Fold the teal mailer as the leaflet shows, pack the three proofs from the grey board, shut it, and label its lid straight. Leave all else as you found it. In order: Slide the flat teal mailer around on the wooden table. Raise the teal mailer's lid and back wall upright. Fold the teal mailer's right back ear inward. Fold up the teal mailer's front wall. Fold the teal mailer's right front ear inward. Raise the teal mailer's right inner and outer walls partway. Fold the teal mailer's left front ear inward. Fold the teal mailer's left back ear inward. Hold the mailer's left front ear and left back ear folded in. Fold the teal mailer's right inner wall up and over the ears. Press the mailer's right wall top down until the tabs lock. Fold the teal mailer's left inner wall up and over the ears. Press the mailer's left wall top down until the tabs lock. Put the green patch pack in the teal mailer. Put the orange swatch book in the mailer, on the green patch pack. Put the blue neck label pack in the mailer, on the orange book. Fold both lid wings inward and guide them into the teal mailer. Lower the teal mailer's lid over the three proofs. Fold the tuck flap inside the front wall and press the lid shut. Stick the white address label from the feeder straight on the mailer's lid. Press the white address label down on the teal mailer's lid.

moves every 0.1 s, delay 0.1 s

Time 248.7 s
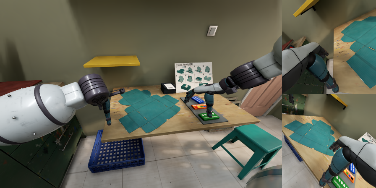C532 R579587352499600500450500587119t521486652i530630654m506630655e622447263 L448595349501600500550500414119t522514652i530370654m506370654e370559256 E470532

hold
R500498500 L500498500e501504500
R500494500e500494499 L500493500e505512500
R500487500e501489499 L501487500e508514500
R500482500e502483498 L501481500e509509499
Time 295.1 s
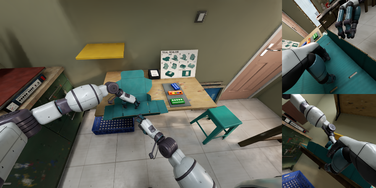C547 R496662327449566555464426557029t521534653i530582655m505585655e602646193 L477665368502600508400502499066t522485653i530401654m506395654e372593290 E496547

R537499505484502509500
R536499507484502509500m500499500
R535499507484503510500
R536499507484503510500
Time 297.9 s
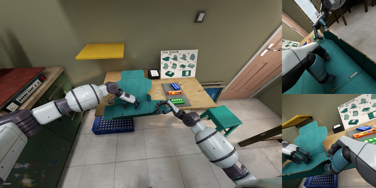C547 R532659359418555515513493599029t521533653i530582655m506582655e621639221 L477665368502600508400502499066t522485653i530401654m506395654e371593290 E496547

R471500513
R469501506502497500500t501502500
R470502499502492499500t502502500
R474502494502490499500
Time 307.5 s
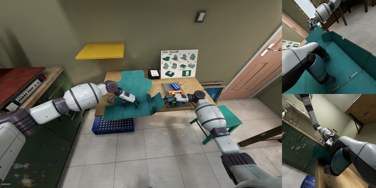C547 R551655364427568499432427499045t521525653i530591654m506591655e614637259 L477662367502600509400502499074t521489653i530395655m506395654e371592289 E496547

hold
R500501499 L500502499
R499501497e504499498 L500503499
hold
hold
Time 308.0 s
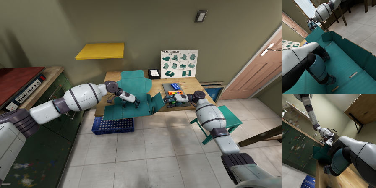C547 R551655364427568499432427499045t521525653i530591654m506591655e614636259 L477662367502600509400502499075t521489653i530395655m506394654e371592289 E496547

hold
R505478502501500496500 L481493492498495496500t500497500i500502500m500502500
R507457504501499493500 L463485484495489492500t500493500i500505500m500505500e465490466
R501448505502499490500 L458483482495486491500t500490500i500509500m500509500e462488461
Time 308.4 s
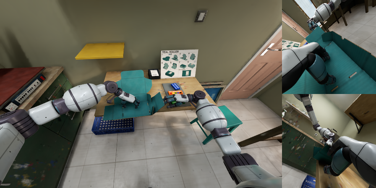C547 R551652363428569499431428499045t521525653i530591654m506590655e615635258 L474662366503600507400504496074t521489653i530395655m506394654e368592286 E496547

R490457503502499488500 L465488486494486491500t500489500i500510500m500510500e470493465
R476467505502498486500 L475497491493486490500t500497500i500505500m500506500e478499470
R463473507503498485500 L481498498494485490500t500493499i500505499
R453482506503498484500 L484502498493485491500t500502500i500502500
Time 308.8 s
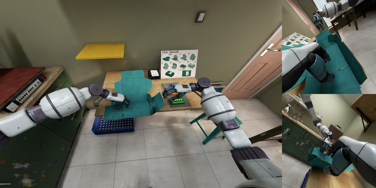C547 R549633366442581500419442495045t521525653i530591654m506590655e623627266 L460655361516599502405516475053t522478653i530405655m506405654e355588272 E496547

R448488504503498484500 L485502497494486490500t500499500i500504500m500504500
R445495501503498484500 L485501497494486490500t500497500m500502500
R444503500503499485500 L485501496494485491500t501481497i500512498m500506499
R445508500503499486500 L485501497494485491500t500499500i500501500m500501500
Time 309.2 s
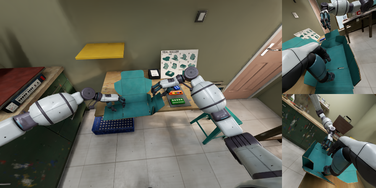C547 R528629367463593502407464490045t521525653i530591654m506590655e619622278 L454656359531595498416526453049t521477653i530409655m506407654e350589262 E496547

R446511500503499487500 L485501497495485490500t500496500i500503500m500503500
R451517499503499488500 L485501497495485490500t499508502i500494501m500500501
R459525499502499489500 L485501497494486491500
R471535499502499491500 L486501497494486491500
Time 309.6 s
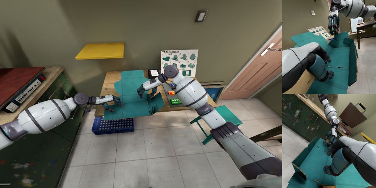C547 R506634367483598506402484488045t521525653i530591654m506590655e607622290 L448655358544590498433532433039t522471653i530413654m506410654e345589252 E496547

R481542500501499493500 L486501497494485490500e492496481
R490542500501499496500 L486501496494485490500
R494537500501500498500 L486500496494485491500
R498533500 L486501496495486491500
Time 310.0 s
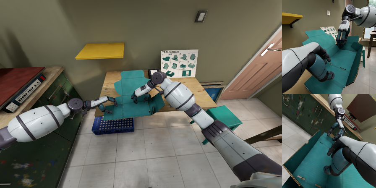C547 R497650367494600507401495486045t521525653i530591654m506590655e599625292 L442655357557582501454533418045t521474654i530409655m506410655e342587244 E496547

R500529500 L486501496495486490500
R501526501 L488502494494485490500
R500523500 L491504490494485491500
R500519500 L494505484494485491500
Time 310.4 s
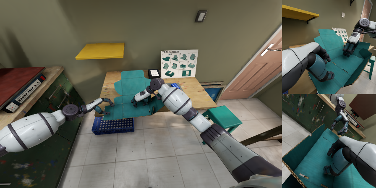C547 R497663368495600508401496486045t521525653i530591654m506590655e598628289 L436655355567574508477530408045t521474654i530409655m506410655e339587235 E496547

R500515500 L498508478494485490500
R499515499 L501510475494486490500
L502511474494486491500
R500514501t501500501 L503509476495486491500
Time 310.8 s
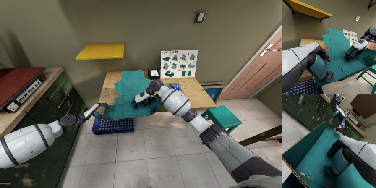C547 R497666369496600509401498487045t520525652i530591654m506590655e597629290 L435658348574565517502523403045t521474654i530409655m506410655e338588225 E496547

L504508478495486491500
Rt501502501i500499500m500499499 L510507483495489493500
Rt501506500i500496500m500498499 L517504491497493495500e504509494
Rt502509499i500494499m500497499 L524503499499496497500e505512505
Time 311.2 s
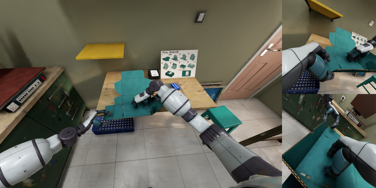C547 R497666369497600509401498487045t520525653i530590654m506590655e597629290 L437661338577557527523514404045t521475654i530409655m506410655e339591214 E496547

L528502503e505510514
Rt501507500m500499500 L519500505e503505513
Rt501504500i500499500m500501500 Le501500505
Rt500502500i500502500
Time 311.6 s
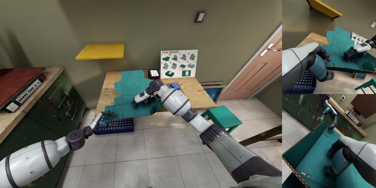C547 R497666369497600509401498487039t521528652i530585653m506588654e597628290 L447662337578555530527513405045t521475654i530409655m506410655e341595217 E496547

Rt500501500i500503501m500502500
Rt500500501i500504501
L500500502
Rt501500501 L500500503
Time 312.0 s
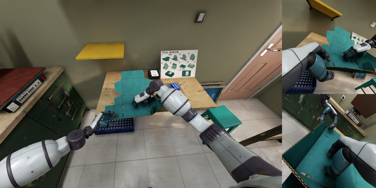C547 R497666369497600509401499487040t521527652i530585653m506589654e597629290 L447662337578555530527513405045t521475654i530409655m506410655e341595218 E496547

Ri500504501 L500499504
hold
L499500504
Rt500500501
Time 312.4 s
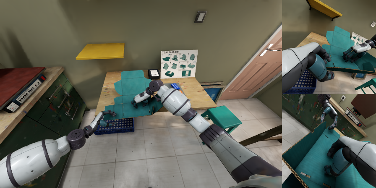C547 R497666369497600509401498487041t521526652i530586654m506590654e597629290 L447662338578555530527513405045t521475654i530409655m506410655e341595218 E496547

Rm500501501
Rt500499501 L500500504499500500500
Ri500504500m500501500 L499497515
Rt500498501i500505501m500501500 L498494528498501500500
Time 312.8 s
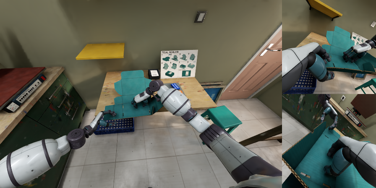C547 R497666369497600509401498487042t521526653i529587654m506591655e597629290 L447661338578555529527513405045t521475654i530409655m506410655e341595219 E496547

Rt501497501m500502500 L500493534498502500500
Ri500504500 L504492535499503501500
Ri500505500 L511494531500504501500
Rt501496501 L518495528500505501500t501498499e505494539
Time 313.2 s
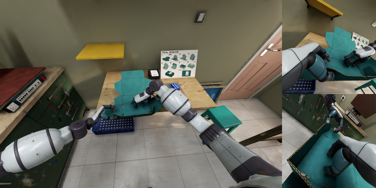C547 R497666369497600509401498487045t521526653i530589654m506592655e597629290 L447658350579556526524511404046t521476654i530409655m506410655e341592231 E496547

Ri501503501 L524498522500506501500e506492540
L528499516501508502500t502497499e507491539
Rt501496501 L532501507502510502500e508493534
L532503500502512502500e508494530
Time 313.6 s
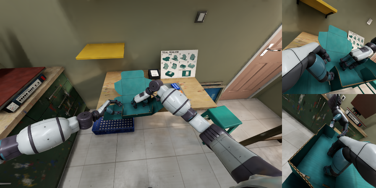C547 R496666369497600509401498487047t522525653i530592655m506592655e597629290 L457656359580557519515513402045t521475653i530409655m506410655e343589247 E496547

Rt500495501 L530505494502513502500e508496524
L526507491502512502500t501500501e507499519
L520508490501510502500e506502512
Rt500494501i500503500 L513508492500507502500t501501501
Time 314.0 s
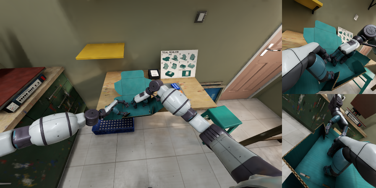C547 R496666369497600509401498487047t522525653i530592655m506592655e597629290 L470657356581559507497517401043t522473653i530409655m506410655e347588258 E496547

L507504497500504501500
Lt500502500
Ri499501500
Rt500493501
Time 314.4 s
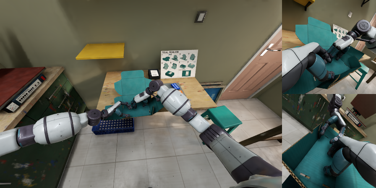C547 R496666369497600509401498487048t521525653i530594655m506592655e597629290 L474659353580560502489517402044t522473653i530409655m506410655e348588260 E496547

Lt499502500
Rt501493501
Lt499502500
hold
Rt501493501i501500500 Lt499502500
hold
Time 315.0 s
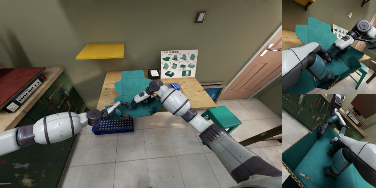C547 R496666369497600509401498487049t521524653i529594655m506592655e597629290 L474659353580560502490517402045t522475653i530409655m506410655e348588260 E496547

hold
Rt501493501
Lt499501500
Rt501492501i500499500
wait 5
L499501502500499500500
L495499505500497499500
